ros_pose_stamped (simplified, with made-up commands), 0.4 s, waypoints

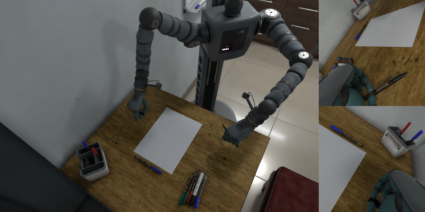R 254 -489 788, 5 13 -99, 69 -72 -6, 1, tips 17 35 106, 19 56 108, 6 45 63, -10 41 57, -22 41 51. L 485 -119 788, 3 0 -100, -14 99 -1, 0, tips 18 -36 105, 19 -56 108, 7 -44 63, -10 -41 57, -21 -41 51. Camera 885 -458 1656, -61 6 -79, 20 98 -8
right_pose: {position: {x: 0.2537, y: -0.4886, z: 0.7885}, orientation: {x: -0.927, y: -0.368, z: -0.049, w: 0.050}}
right_gripper: {position: 0.0005}
right_thumb: {thumb_x: 0.0175, thumb_y: 0.0345, thumb_z: 0.1060}
right_index: {index_x: 0.0187, index_y: 0.0555, index_z: 0.1076}
right_middle: {middle_x: 0.0065, middle_y: 0.0445, middle_z: 0.0631}
right_ring: {ring_x: -0.0101, ring_y: 0.0413, ring_z: 0.0567}
right_little: {little_x: -0.0217, little_y: 0.0412, little_z: 0.0513}
left_pose: {position: {x: 0.4852, y: -0.1193, z: 0.7877}, orientation: {x: -0.072, y: 0.997, z: -0.002, w: 0.016}}
left_gripper: {position: 0.0000}
left_thumb: {thumb_x: 0.0176, thumb_y: -0.0363, thumb_z: 0.1054}
left_index: {index_x: 0.0186, index_y: -0.0557, index_z: 0.1079}
left_middle: {middle_x: 0.0067, middle_y: -0.0436, middle_z: 0.0634}
left_ring: {ring_x: -0.0095, ring_y: -0.0410, ring_z: 0.0569}
left_little: {little_x: -0.0213, little_y: -0.0409, little_z: 0.0511}

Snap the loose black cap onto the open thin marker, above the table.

right_pose: {position: {x: 0.2691, y: -0.4407, z: 0.8202}, orientation: {x: -0.936, y: -0.307, z: -0.051, w: 0.163}}
right_gripper: {position: 0.0000}
right_thumb: {thumb_x: 0.0182, thumb_y: 0.0417, thumb_z: 0.1032}
right_index: {index_x: 0.0196, index_y: 0.0486, index_z: 0.1037}
right_middle: {middle_x: 0.0065, middle_y: 0.0446, middle_z: 0.0627}
right_ring: {ring_x: -0.0101, ring_y: 0.0433, ring_z: 0.0556}
right_little: {little_x: -0.0215, little_y: 0.0419, little_z: 0.0506}
left_pose: {position: {x: 0.4787, y: -0.1386, z: 0.8201}, orientation: {x: -0.060, y: 0.998, z: -0.019, w: 0.020}}
left_thumb: {thumb_x: 0.0180, thumb_y: -0.0438, thumb_z: 0.1021}
left_index: {index_x: 0.0201, index_y: -0.0467, index_z: 0.1027}
left_middle: {middle_x: 0.0067, middle_y: -0.0444, middle_z: 0.0630}
left_ring: {ring_x: -0.0100, ring_y: -0.0434, ring_z: 0.0555}
left_little: {little_x: -0.0209, little_y: -0.0408, little_z: 0.0511}
